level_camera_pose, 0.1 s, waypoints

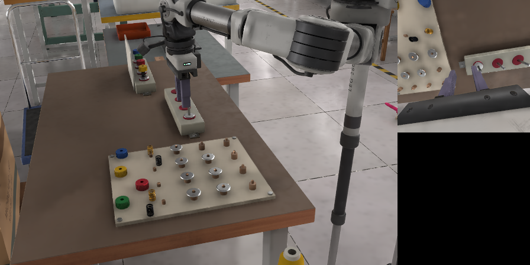R -56 432 1019, 0 100 0, -29 0 96, 36. Base. Camera 527, -2 46 89, 100 4 0
R486608505500600500471500596036 B500500500

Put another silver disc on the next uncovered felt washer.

R483610488500600500467500594036
